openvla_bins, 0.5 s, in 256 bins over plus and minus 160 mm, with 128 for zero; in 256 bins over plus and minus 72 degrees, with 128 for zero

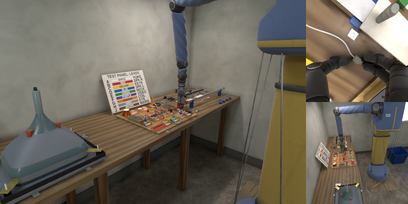R 234 41 1621, -1 96 29, -17 29 -94, 33, tips 0 -29 159, 15 27 160, -15 27 160. Base. Camera 1232, 0 -96 -29

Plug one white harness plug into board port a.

128 128 128 128 128 128 30 128 133 128 128 121 128 128 120 127 128 128 128
